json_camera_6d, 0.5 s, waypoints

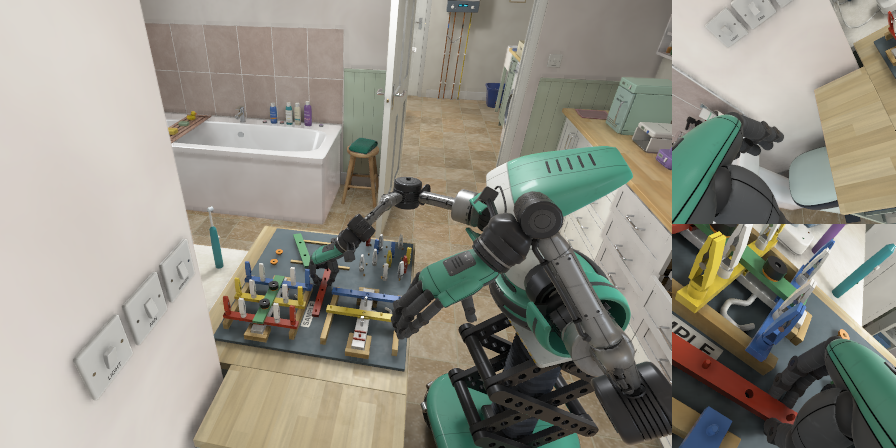R -38 173 1233, -1 84 54, -99 -10 13, 14, tips 15 30 124, 24 59 125, 6 59 125, -10 40 63, -21 39 57. L 156 148 642, -1 85 53, 100 -4 8, 96, tips 15 12 123, 21 -106 124, 4 -106 125, -13 -107 122, -28 -104 102. Base. Camera 831, 1 -85 -53
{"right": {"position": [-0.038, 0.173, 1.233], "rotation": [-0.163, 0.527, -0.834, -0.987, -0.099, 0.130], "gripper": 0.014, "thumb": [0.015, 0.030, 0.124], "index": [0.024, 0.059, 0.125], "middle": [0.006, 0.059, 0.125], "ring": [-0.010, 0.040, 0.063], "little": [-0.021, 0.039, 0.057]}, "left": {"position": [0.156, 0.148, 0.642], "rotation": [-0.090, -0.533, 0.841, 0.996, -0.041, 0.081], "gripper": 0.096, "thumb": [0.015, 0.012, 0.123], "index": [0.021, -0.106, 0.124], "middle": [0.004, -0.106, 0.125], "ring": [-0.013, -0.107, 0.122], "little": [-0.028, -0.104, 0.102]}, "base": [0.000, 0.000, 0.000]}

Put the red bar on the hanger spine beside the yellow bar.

{"right": {"position": [-0.028, 0.121, 1.165], "rotation": [0.032, 0.534, -0.845, -0.999, 0.001, -0.037], "gripper": 0.000, "thumb": [0.018, 0.057, 0.113], "index": [0.022, 0.045, 0.120], "middle": [0.005, 0.047, 0.119], "ring": [-0.010, 0.040, 0.059], "little": [-0.021, 0.040, 0.053]}, "left": {"position": [0.155, 0.148, 0.641], "rotation": [-0.091, -0.530, 0.843, 0.996, -0.045, 0.079], "gripper": 0.096, "thumb": [0.015, 0.012, 0.123], "index": [0.021, -0.106, 0.124], "middle": [0.004, -0.106, 0.125], "ring": [-0.013, -0.107, 0.122], "little": [-0.028, -0.104, 0.102]}, "base": [0.000, 0.000, 0.000]}
